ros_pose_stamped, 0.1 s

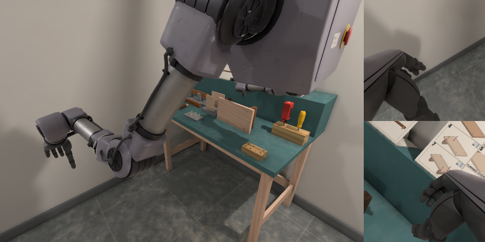R 425 -664 221, 12 -25 -96, 17 -95 26, 42, tips 15 18 124, 23 75 125, 5 76 125, -13 76 122, -34 76 109. L 592 424 209, 0 0 -100, -100 0 0, 96, tips 15 12 123, 26 -105 124, 5 -106 125, -16 -106 122, -40 -102 103. Base. Camera -154 489 669, 65 -60 -47, -70 -72 -4
right_pose: {position: {x: 0.4248, y: -0.6639, z: 0.2206}, orientation: {x: 0.986, y: 0.092, z: 0.049, w: 0.130}}
right_gripper: {position: 0.0423}
right_thumb: {thumb_x: 0.0146, thumb_y: 0.0182, thumb_z: 0.1239}
right_index: {index_x: 0.0231, index_y: 0.0754, index_z: 0.1253}
right_middle: {middle_x: 0.0050, middle_y: 0.0756, middle_z: 0.1254}
right_ring: {ring_x: -0.0133, ring_y: 0.0757, ring_z: 0.1219}
right_little: {little_x: -0.0341, little_y: 0.0759, little_z: 0.1093}
left_pose: {position: {x: 0.5924, y: 0.4243, z: 0.2090}, orientation: {x: -0.707, y: 0.707, z: 0.000, w: 0.001}}
left_gripper: {position: 0.0960}
left_thumb: {thumb_x: 0.0150, thumb_y: 0.0120, thumb_z: 0.1231}
left_index: {index_x: 0.0259, index_y: -0.1054, index_z: 0.1244}
left_middle: {middle_x: 0.0050, middle_y: -0.1062, middle_z: 0.1253}
left_ring: {ring_x: -0.0161, ring_y: -0.1063, ring_z: 0.1217}
left_little: {little_x: -0.0397, little_y: -0.1020, little_z: 0.1032}
base: {forward: 0.0000, left: 0.0000, turn_left: 0.000}

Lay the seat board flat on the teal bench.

right_pose: {position: {x: 0.4366, y: -0.6294, z: 0.2111}, orientation: {x: 0.985, y: 0.022, z: 0.022, w: 0.169}}
right_thumb: {thumb_x: 0.0147, thumb_y: 0.0183, thumb_z: 0.1239}
right_index: {index_x: 0.0232, index_y: 0.0759, index_z: 0.1251}
right_ring: {ring_x: -0.0133, ring_y: 0.0760, ring_z: 0.1218}
right_little: {little_x: -0.0347, little_y: 0.0759, little_z: 0.1093}
left_pose: {position: {x: 0.5924, y: 0.4247, z: 0.2092}, orientation: {x: -0.707, y: 0.707, z: 0.000, w: 0.000}}
